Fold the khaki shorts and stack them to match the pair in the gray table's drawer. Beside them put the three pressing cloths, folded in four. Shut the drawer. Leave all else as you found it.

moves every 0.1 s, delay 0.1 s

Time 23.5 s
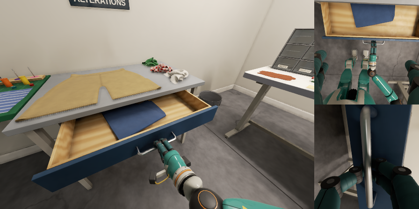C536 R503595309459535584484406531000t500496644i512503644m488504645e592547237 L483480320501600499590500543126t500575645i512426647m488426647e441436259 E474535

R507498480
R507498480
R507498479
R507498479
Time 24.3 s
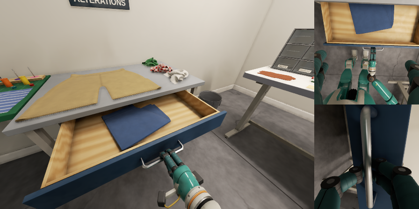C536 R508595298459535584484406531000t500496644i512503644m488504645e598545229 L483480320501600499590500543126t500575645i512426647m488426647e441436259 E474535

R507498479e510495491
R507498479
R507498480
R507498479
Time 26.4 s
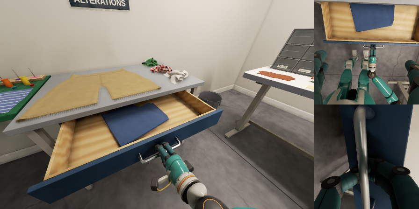C536 R501595310458536584484407532000t500498643i512501643m488501644e591547239 L483479320500600500590500543126t500575645i512426647m488426647e441436260 E474535

R484497535
R484497536
R484497537
R484497536e481499527
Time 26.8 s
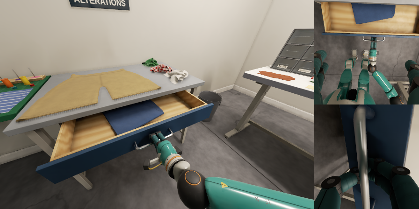C536 R495595323458536584484407532000t500498643i512501643m488501644e584548247 L483480320500600500590500543126t500575645i512426647m488426647e441436260 E474535

R484497536e480498528
R484497536
R484497536
R485497536
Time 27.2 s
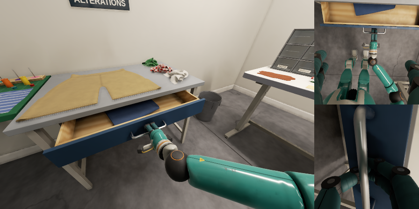C536 R489595335458536584484407532000t500498643i512501643m488501644e576547256 L483480320500600500590500543126t500575645i512426647m488426647e441436260 E474535

R485497536
R485497536
R486497535
R487496532
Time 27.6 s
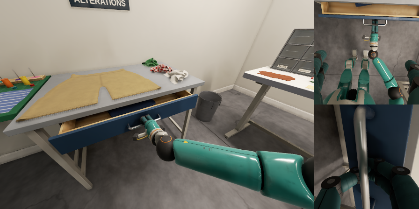C536 R483595347458535584484406532000t500498643i512501643m488501644e566545264 L483480320500600500590500543126t500575645i512426647m488426647e441436260 E474535

R490497528
R492497524e485491518
R494496520
R495496518
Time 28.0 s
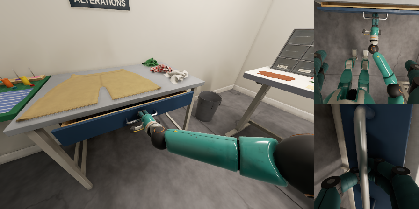C536 R479595355458536584484407532000t500498643i512501643m488501644e560543270 L483480320500600500590500543126t500575645i512426647m488426647e441436260 E474535

R495497518
R495497518
R495497518
R496497517
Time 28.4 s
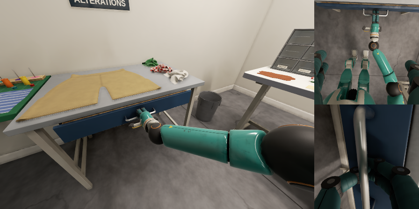C536 R477596359458535584484407532000t500498643i512501643m488501644e556541273 L483480320501600500590500543126t500575645i512426647m488426647e441436260 E474535

R497497513
hold
hold
hold
R501496505t500517489i500490494m500490494 L496503497500501500500t500498501i500502501m500502501
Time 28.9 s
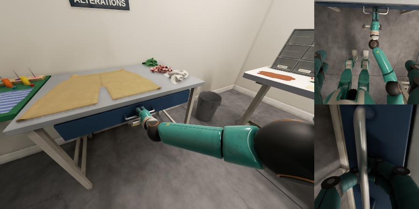C536 R476595361458536584484407532000t500498643i512501643m488501644e554540274 L483480320501600500590500543126t500575645i512426647m488426647e441436260 E474535

R502496503t500501497i500504499m500503499 L493505494t500491503i500507502m500507502
R503497501t500482502i500517502m500517502 L491505492500502500500t500495500i500505500m500505500
R504497499t500477502i500524503m500524503 L492504491
R503498496t500475503i500523504m500523504 L492505492500502500500t500500498i500502499m500502499
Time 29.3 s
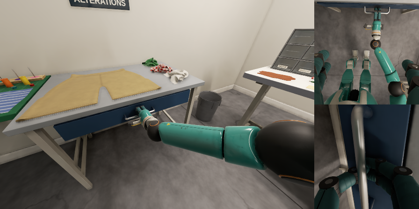C536 R477595360459535584484406531000t500490643i512506643m488506643e556541273 L480482317500600500591500541120t500569647i512432648m488432648e435437258 E474535

R502499496t500487501i500521503m500521503 L492505492t500498499i500503499m500503499
R502499497t500496501i500517503m500517503 L491505493500502500500t500497500i500504500m500504500
R502499497i500514502m500514502 L491505492t500496500i500504500m500504500
R502498496i500511502m500510501 L492504492499502500500t500496500i500504500m500504500
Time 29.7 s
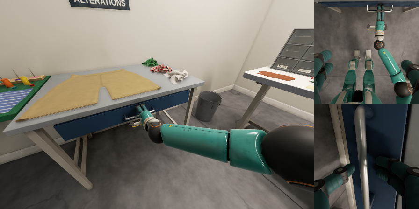C536 R478594358459535584484406531037t500472645i512526646m488527646e558542271 L476484314500600500592500539115t500567646i512435647m488435647e428438256 E474535

R504497493t500497500i500512501m500511500 L492503492t500493500i500504500m500504500
R507497488t500496500m500505500 L492504492500502500500t500492500i500504500m500504500
R508495484i500498500m500498500 L492505492i500504500m500504500
R509492482i500493500m500494500 L492504492500502500500t500494500i500504500m500504500
